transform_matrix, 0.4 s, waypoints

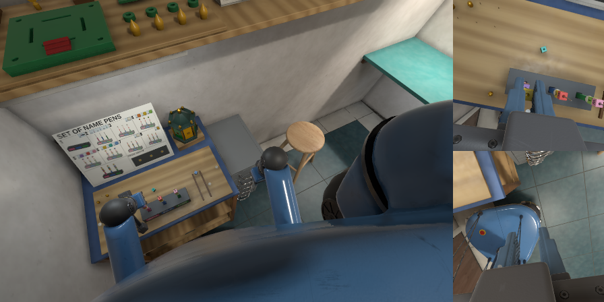R 312 -250 198, 10 0 -100, 0 -100 0, 28. L 405 227 192, 44 6 -90, 13 -99 0, 14. Base. Camera 93 -24 927, 47 -18 -87, -35 -94 0
right matrix: 0.995 -0.002 0.098 0.312 -0.002 -1.000 0.000 -0.250 0.098 -0.001 -0.995 0.198; gripper: 0.028
left matrix: 0.888 0.132 0.441 0.405 0.118 -0.991 0.060 0.227 0.446 -0.001 -0.895 0.192; gripper: 0.014
base: 0.000 0.000 0.000

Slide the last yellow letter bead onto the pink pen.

right matrix: 0.995 -0.002 0.098 0.312 -0.002 -1.000 0.000 -0.250 0.098 0.000 -0.995 0.199
left matrix: 0.888 0.133 0.441 0.405 0.119 -0.991 0.060 0.227 0.445 -0.001 -0.896 0.180; gripper: 0.010
